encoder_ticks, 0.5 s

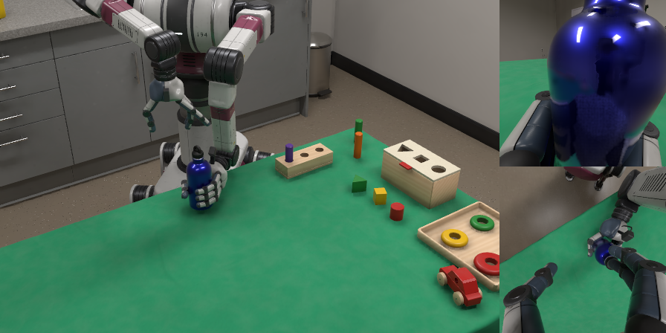R joints 127 -7 60 67 131 74 131, 562 90 257, 0 1 -100, -34 94 1, 79, tips 0 -49 145, 23 47 146, 0 48 147, -23 103 129. L joints 100 -4 4 105 -1 101 86, 618 176 66, 99 -9 -4, -9 -100 0, 24, tips 0 38 143, 23 -4 145, 0 -3 144, -23 -5 145. Torso joints 180. Camera 2053 674 1100, -83 -20 -53, -22 97 -2
3490,1965,2731,2812,3535,2891,3536,79,0,-49,145,23,47,146,0,48,147,-23,103,129,3187,2001,2092,3242,2038,3195,3025,24,0,38,143,23,-4,145,0,-3,144,-23,-5,145,180

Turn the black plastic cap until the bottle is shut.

3502,1983,2734,2828,3538,2898,3532,80,0,-50,145,23,48,146,0,48,146,-23,103,129,3203,2132,2079,3152,2133,3091,3044,9,0,23,142,23,10,138,0,13,136,-23,9,139,180
